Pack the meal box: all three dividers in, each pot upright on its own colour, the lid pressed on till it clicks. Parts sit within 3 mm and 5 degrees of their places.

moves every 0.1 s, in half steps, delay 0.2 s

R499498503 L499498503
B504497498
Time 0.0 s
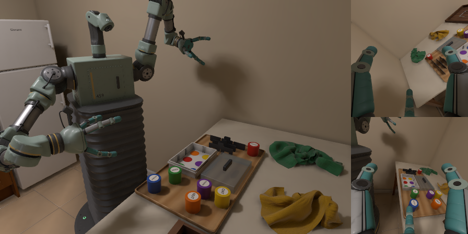C521 R445576419575507566562527427142t500418647i571541647m429541647e349598420 L535529563570529434429511430142t500582647i571459647m429459647e483462555

B514489493
B525479487
B531474483
B528477485
B518486491
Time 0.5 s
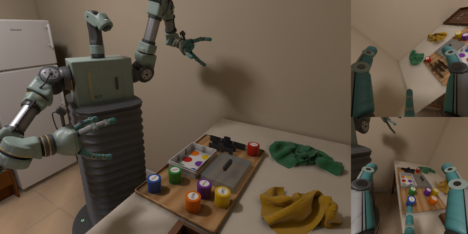C521 R438576404577507563559527424142t500418647i571541647m429541647e344598410 L535529545567529432427511433142t500582647i571459647m429459647e482462540

hold
hold
hold
hold
hold
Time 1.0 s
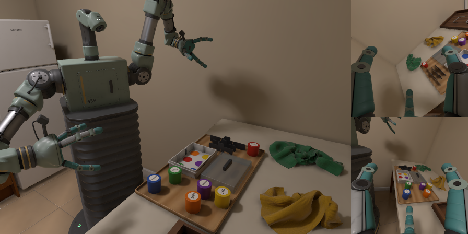C521 R437575403578508562559526423142t500418647i571541647m429541647e341598406 L535530543566529431426510433142t500582647i571459647m429459647e482462536

hold
hold
hold
hold
hold
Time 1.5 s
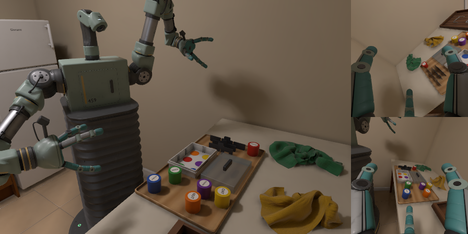C521 R437577399578507562559527424142t500418647i571541647m429541647e341598406 L534529539566530431426511434142t500582647i571459647m429459647e482462534

hold
hold
hold
hold
L499500509504500501500
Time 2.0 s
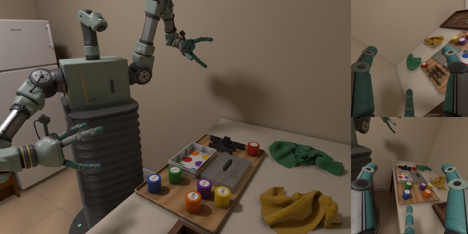C521 R437576400578507562559527424142t500418647i571541647m429541647e341598406 L535529540566529431426511434142t500582647i571459647m429459647e482462534

L500504523511500500500e519506487
L501512540527502503500e539514473
L502516561543502506500e562524461
L498520579557504512500e581536448
L492514596572506517500e596548441
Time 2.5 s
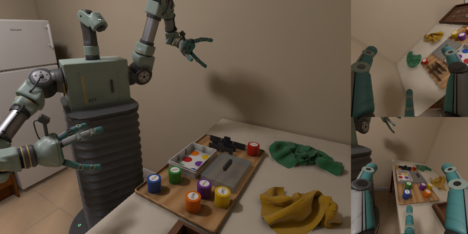C521 R437576400578507562559527424142t500418647i571541647m429541647e341598406 L535531545565538434425518436142t500582647i571459647m429459647e486464532

L481504609581510524500e606564435
L470488613588510532500e612576433
L459470606591510540500e611586437
L454454593588510545500e604590442
L454440574583508547500e595590449
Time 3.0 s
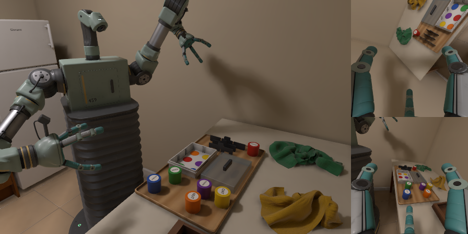C521 R437576400578507562559527424142t500418647i571541647m429541647e341598406 L530532568550580467416535458142t500582647i571459647m429459647e506475520

L457434553572506547500e581586459
L466436535559502541500e565574468
L474448522545500531500e549560476
L483464512528500520500e531540485
L489480506515500512500
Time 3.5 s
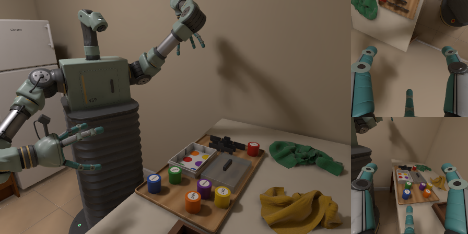C521 R437576400578507562559527424142t500418647i571541647m429541647e341598406 L523522577526597503407526473142t500582647i571459647m429459647e521490513

hold
hold
hold
hold
hold
hold
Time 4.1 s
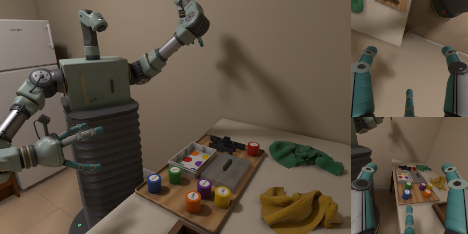C521 R437576400578507562559527424142t500418647i571541647m429541647e341598406 L522520578521597509406523475142t500582647i571459647m429459647e523493513

L498498505
hold
hold
L497496503
hold
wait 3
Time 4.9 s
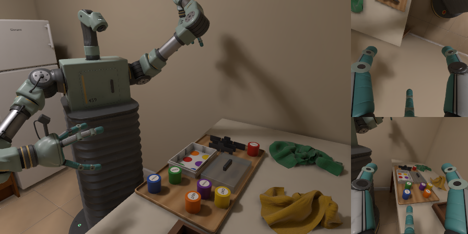C521 R437576400578507562559527424142t500418647i571541647m429541647e341598406 L521520578521597509406523475142t500582647i571459647m429459647e523493513

L497500503
L491500505501498504500
L482502509506494511500
L470504511511488519500e530536502
L456504514514482529500e543554508
L443500514520476538500e552568515
L432494511522470545500e559582524
L421486505527464552500e563594533
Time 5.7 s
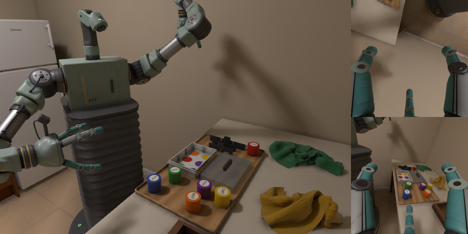C521 R437576400578507562559527424142t500418647i571541647m429541647e341598406 L515521580507598517406512468142t500582647i571459647m429459647e528499515

L413476493529456558500e565606545
L407464476532448561500e563616558
L407454454533440563500e557620571
L415448428535432562500e549622584
L427446403536426559500e538620601
